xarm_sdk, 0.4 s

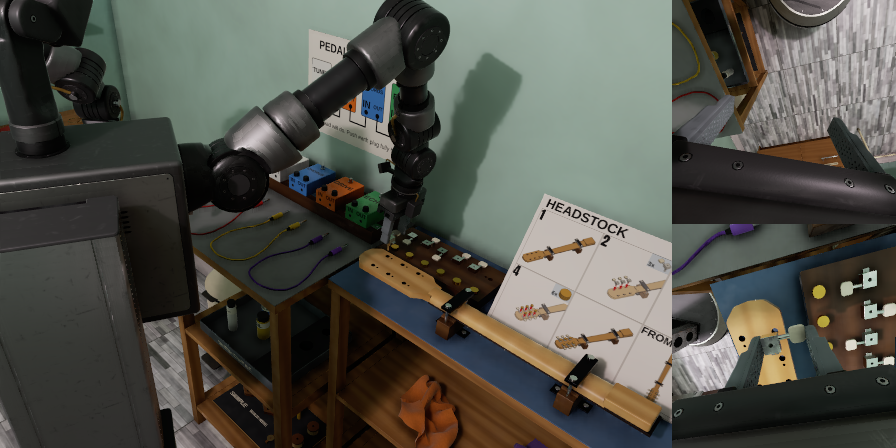R 236 -649 123, 13 6 -99, 43 -90 0, 48. L 454 -51 211, 0 0 -100, 0 100 0, 110. Base. Camera -745 -138 829, 79 -30 -53, -33 -94 3
right.set_servo_cartesian([236.2, -649.5, 123.2, -179.9, -8.6, 25.3])
right.set_gripper_position(374)
left.set_servo_cartesian([453.9, -51.3, 210.8, 180.0, 0.0, -180.0])
left.set_gripper_position(850)
base.move(0.0, 0.0, 0.0)

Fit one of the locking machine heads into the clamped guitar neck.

right.set_servo_cartesian([235.9, -648.8, 116.9, -179.9, -8.5, 25.8])
right.set_gripper_position(297)
left.set_servo_cartesian([453.7, -51.7, 210.9, 180.0, 0.0, -180.0])
base.move(0.2, 0.0, 0.0)
